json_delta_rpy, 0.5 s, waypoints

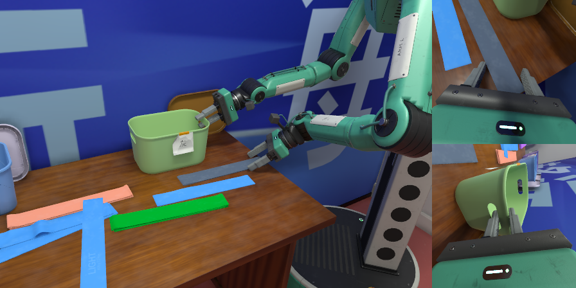R 593 213 120, 69 62 -37, 28 25 93, 20. L 412 229 16, 75 13 -65, 17 -98 0, 73. Camera 313 1194 593, 20 -86 -48, -97 -25 5

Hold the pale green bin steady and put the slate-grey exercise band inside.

{"right": {"position": {"x": 0.2, "y": -0.2, "z": -0.3}, "rotation": {"roll": 0.4, "pitch": -0.1, "yaw": -0.8}, "grip": 0.15}, "left": {"position": {"x": 3.9, "y": 1.0, "z": 0.0}, "rotation": {"roll": 0.2, "pitch": -0.3, "yaw": 0.9}, "grip": 0.30}}
